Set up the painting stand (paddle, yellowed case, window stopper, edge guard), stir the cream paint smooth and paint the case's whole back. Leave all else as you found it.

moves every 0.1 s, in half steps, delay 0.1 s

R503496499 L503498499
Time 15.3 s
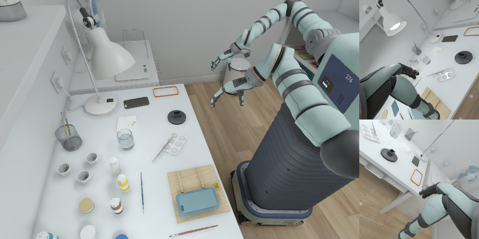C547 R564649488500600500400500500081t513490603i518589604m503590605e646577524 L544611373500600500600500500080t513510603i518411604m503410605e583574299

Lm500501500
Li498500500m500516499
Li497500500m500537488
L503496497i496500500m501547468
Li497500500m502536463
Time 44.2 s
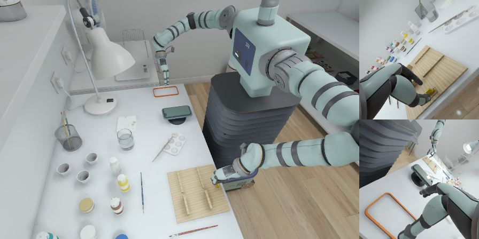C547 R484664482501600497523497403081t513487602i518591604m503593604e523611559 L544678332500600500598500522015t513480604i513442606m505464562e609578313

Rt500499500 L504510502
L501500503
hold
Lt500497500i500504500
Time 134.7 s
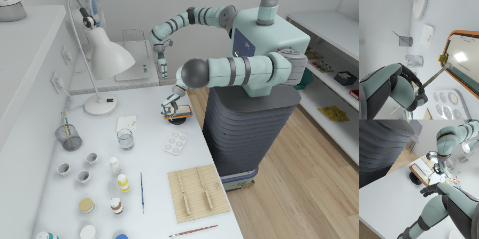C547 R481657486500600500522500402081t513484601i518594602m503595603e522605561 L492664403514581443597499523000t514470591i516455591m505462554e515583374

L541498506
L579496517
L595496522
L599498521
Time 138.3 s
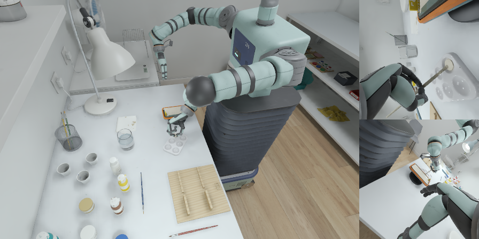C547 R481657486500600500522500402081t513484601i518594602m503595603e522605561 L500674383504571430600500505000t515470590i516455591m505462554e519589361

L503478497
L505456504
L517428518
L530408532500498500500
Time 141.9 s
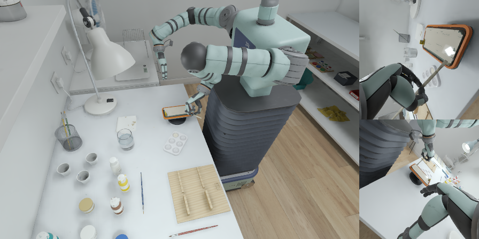C547 R481657486500600500522500402081t513484601i518594602m503595603e522605561 L520664407513581443597500522000t515470590i516455591m505462554e514578389

L410498476e503522430
L407498475e506524438
L406496477e508524449
L414496478e507524462
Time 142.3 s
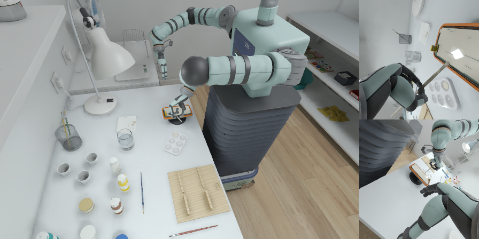C547 R481657486500600500522500402081t513484601i518594602m503595603e522605561 L500664402514581443597499523000t515470590i516455591m505462554e515581375

L450498484e505518476
L492498494
L540496508
L579496517
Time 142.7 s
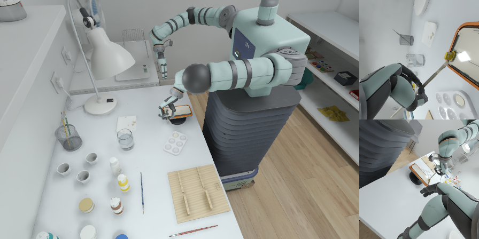C547 R481657486500600500522500402081t513484601i518594602m503595603e522605561 L492664400514581443597500523000t515470590i516455591m505462554e516584370

L593496521
L597498522
L598498520e495488560
L590496517e497492561
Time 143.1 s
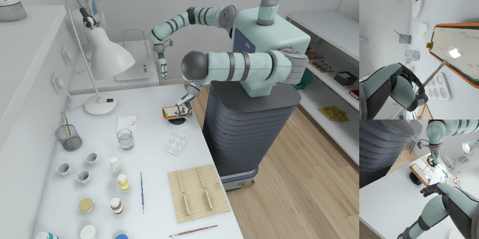C547 R481657486500600500522500402081t513484601i518594602m503595603e522605561 L512664405513581443598500522000t515470591i516455591m505462554e515580379

L556498510
L522496505
L504480506
L501466509
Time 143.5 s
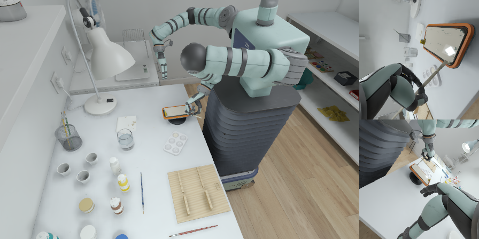C547 R481657486500600500522500402081t513484601i518594602m503595603e522605561 L521663407513581443597500522000t515470591i516455591m505462554e514578388

L508460501
L514460493
L512474492
hold
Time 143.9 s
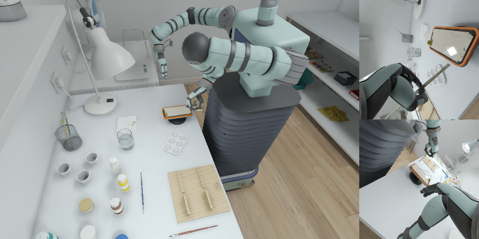C547 R481657486500600500522500402081t513484601i518594602m503595603e522605561 L523655407513581443597500522000t515470590i516455591m505462554e515570389

hold
hold
hold
L460502514
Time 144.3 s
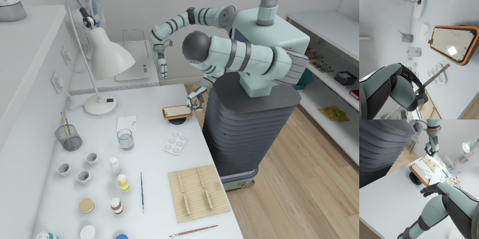C547 R481657486500600500522500402081t513484601i518594602m503595603e522605561 L523655407513581443597500523000t515470590i516455591m505462554e515569389

L416508526
L402512529
L402512529e495546485
L401510531e496552490
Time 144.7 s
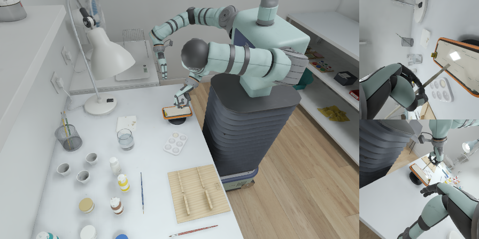C547 R481657486500600500522500402081t513484601i518594602m503595603e522605561 L505658413514581443597499523000t515470590i516455591m505462554e515573386

L410512526e498554499
L448522505
L495528487
L540520493
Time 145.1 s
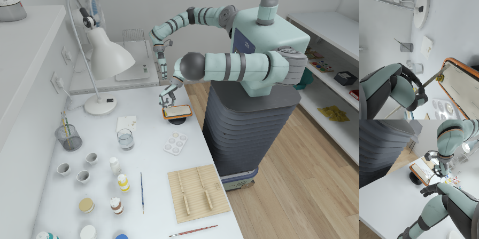C547 R481657486500600500522500402081t513484601i518594602m503595603e522605561 L490662416514581443597499523000t515470590i516455591m505462554e514583385

L573504511
L588496519
L589496521e502482548
L589498519e504488549
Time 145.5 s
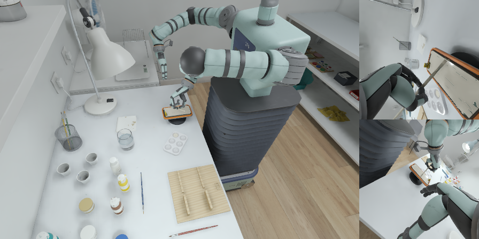C547 R481657486500600500522500402081t513484601i518594602m503595603e522605561 L506664418513581443597500522000t515470591i516455591m505462554e514581390

L584498517e507490552
L552496510e505494535
L513496501
L470496490
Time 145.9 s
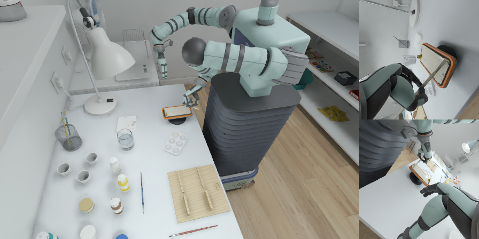C547 R481657486500600500522500402081t513484601i518594602m503595603e522605561 L519664422513581443597500522000t515470591i516455591m505462554e515579400

L437498479
L422498475e494522441
L419498476e496526442
L418498477e499528450
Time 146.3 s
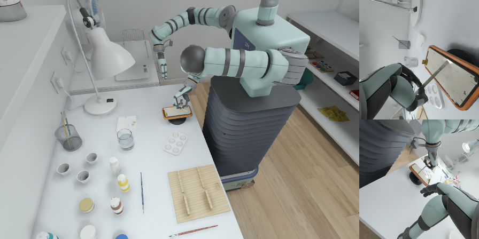C547 R481657486500600500522500402081t513484601i518594602m503595603e522605561 L505664417514581443597499523000t515470591i516455591m505462554e514581391

L423496482e501526461
L453496487
L492498494
L535496504
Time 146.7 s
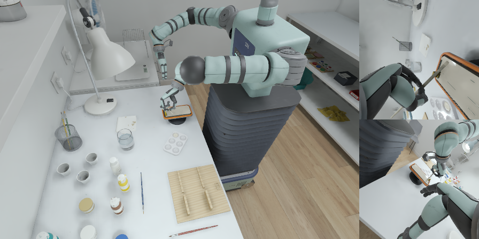C547 R481657486500600500522500402081t513484601i518594602m503595603e522605561 L492664414514581443597499523000t515470591i516455591m505462554e514585383

L570496509
L585498513
L590498517e502484548
L591496520e504488554
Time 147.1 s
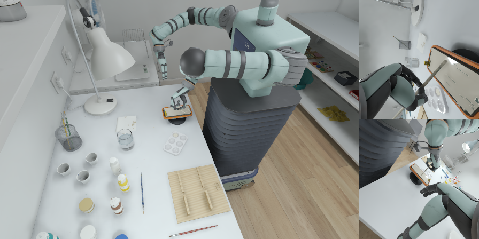C547 R481657486500600500522500402081t513484601i518594602m503595603e522605561 L506664417513581443597500522000t515470591i516455591m505462554e514582388

L586496518e507490557
L552498510
L517498501
L495498481
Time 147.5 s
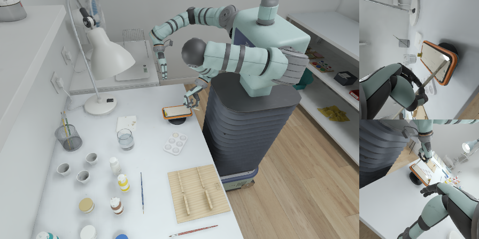C547 R481657486500600500522500402081t513484601i518594602m503595603e522605561 L520664420513581443597500522000t515470591i516455591m505462554e515579399

L485498468
L491498475
hold
L510496502
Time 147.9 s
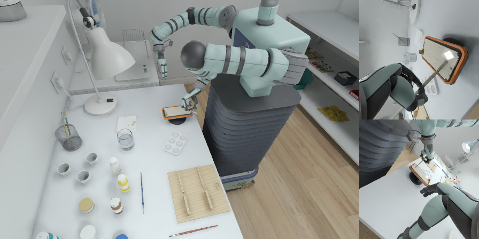C547 R481657486500600500522500402081t513484601i518594602m503595603e522605561 L517664415513581443597500523000t515470591i516455591m505462554e515579394

L516496502
L516498493
L511498485
L509498489
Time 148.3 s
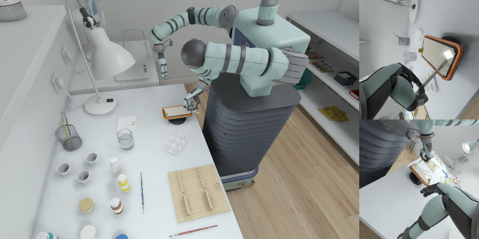C547 R481657486500600500522500402081t513484601i518594602m503595603e522605561 L520664415513581443597500522000t515470591i516455591m505462554e515578395

L504498495
L471498492e496512468
L431496483e495518438
L413498475e499520435
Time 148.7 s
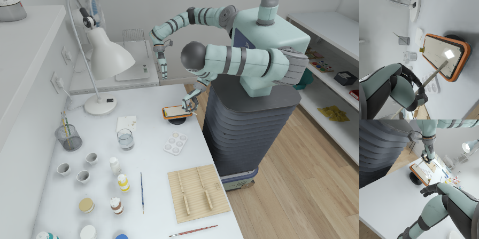C547 R481657486500600500522500402081t513484601i518594602m503595603e522605561 L516664413514581443597500523000t515470591i516455591m505462554e514579392

L411498474e502522442
L412496477e503526450
L418496479e504526458
L450496486e503518477
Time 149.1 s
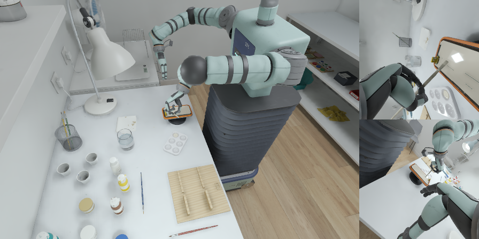C547 R481657486500600500522500402081t513484601i518594602m503595603e522605561 L496664408514581443597499523000t515470591i516455591m505462554e515583379

hold
L515498495
L529498492
L522496494
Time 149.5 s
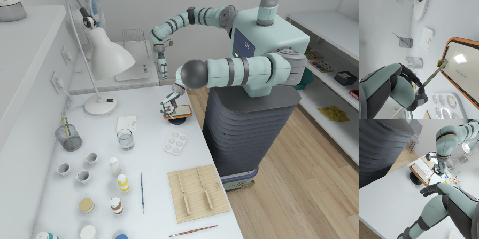C547 R481657486500600500522500402081t513484601i518594602m503595603e522605561 L493664406513581443597500523000t515470591i516455591m505462554e515584376

L513496499
L537498509
L567498515
L581498518e496488542
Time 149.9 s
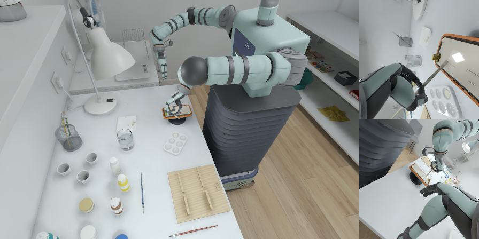C547 R481657486500600500522500402081t513484601i518594602m503595603e522605561 L500664407513581443597500522000t515470591i516455591m505462554e515582377

L583496519e498490547
L583496519e500488554
L578498515e503490557
L550498503e502496533
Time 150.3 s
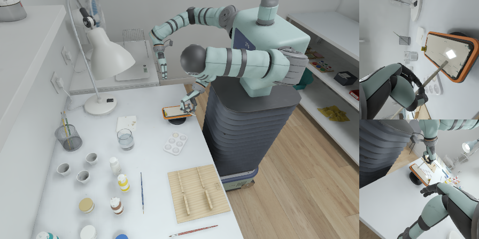C547 R481657486500600500522500402081t513484601i518594602m503595603e522605561 L518664411513581443598500522000t515470591i516455591m505462554e514579388

L518498494
L489498489
L472498489
L466498488
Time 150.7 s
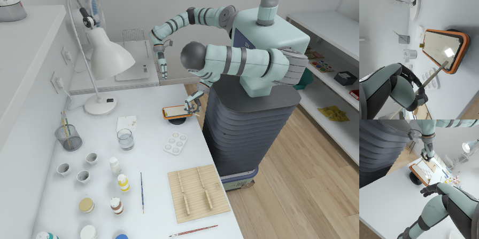C547 R481657486500600500522500402081t513484601i518594602m503595603e522605561 L520664410513581443597500523000t515470591i516455591m505462554e514578391

L464496487e500510463
L454496486e500514457
L450498486e501516460
L468498489
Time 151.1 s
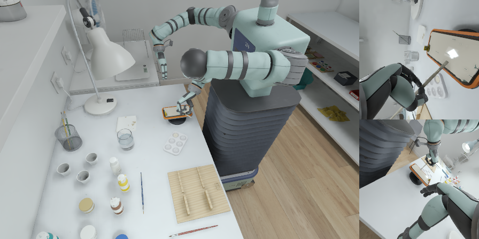C547 R481657486500600500522500402081t513484601i518594602m503595603e522605561 L510664407514581443597500523000t515470591i516455591m505462554e514580383

L499498497
L548498509
L582496512
L560496507e500496532
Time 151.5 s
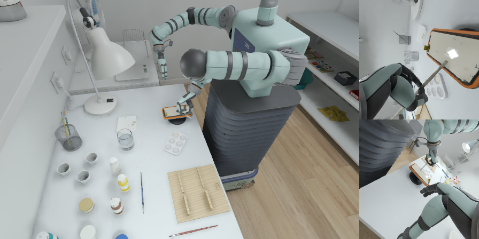C547 R481657486500600500522500402081t513484601i518594602m503595603e522605561 L514664408513581443597500522000t515470591i516455591m505462554e514580383

L525498502e500502511
L513500499e500502506
L515498500e501502509
L513496495
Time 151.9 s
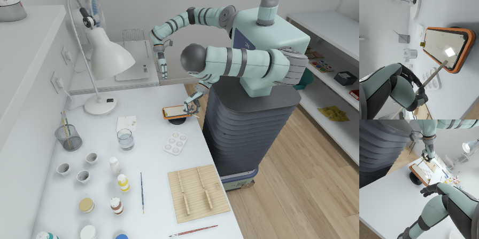C547 R481657486500600500522500402081t513484601i518594602m503595603e522605561 L520664409513581443597500523000t515470591i516455591m505462554e514579388

L512496487
L506498490
hold
hold
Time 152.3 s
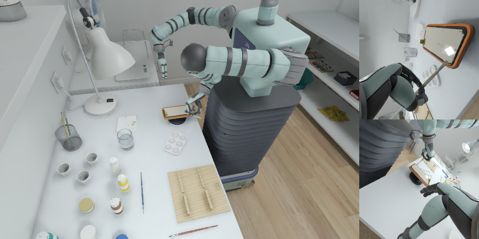C547 R481657486500600500522500402081t513484601i518594602m503595603e522605561 L521664407513581443597500523000t515470591i516455591m505462554e514578388

hold
hold
L502482505
L503464510
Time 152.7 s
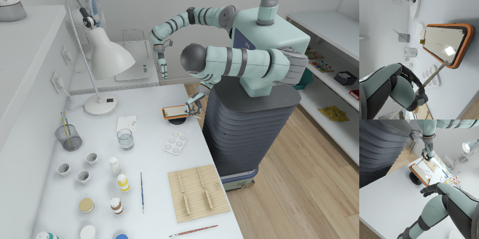C547 R481657486500600500522500402081t513484601i518594602m503595603e522605561 L521664407513581443597500523000t515470591i516455591m505462554e514578388

L509458499
L515460491
L510474491
hold
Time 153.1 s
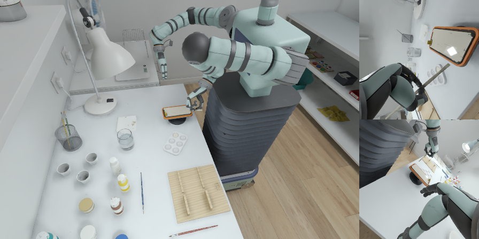C547 R481657486500600500522500402081t513484601i518594602m503595603e522605561 L523655407513581443597500522000t515470590i516455591m505462554e515570389

hold
L503498499
L498498495503504499500
L475502472519522497500
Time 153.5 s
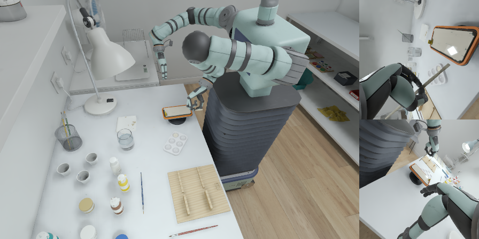C547 R481657486500600500522500402081t513484601i518594602m503595603e522605561 L523655407513581443598500522000t515470590i516455591m505462554e515569389

L448506446537540494500
L438510429546548493500e582564246
L436510424545548495500e623540274
L436508429545550497500e640510328
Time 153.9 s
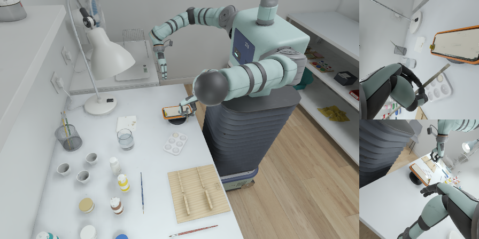C547 R481657486500600500522500402081t513484601i518594602m503595603e522605561 L511658397505593465599491493000t515470590i516455591m505462554e524578350

L436508435544552498500e629490380
L441516443539548499500
L451530450533540498500
L460544460522522500500
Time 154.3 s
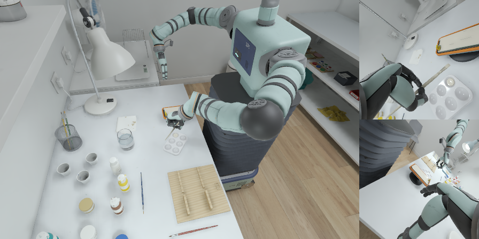C547 R481657486500600500522500402081t513484601i518594602m503595603e522605561 L498662384501600493590496456000t515470590i516455591m505462554e549578323

L470556473
L482566482503502503500
L488564487
L496538494
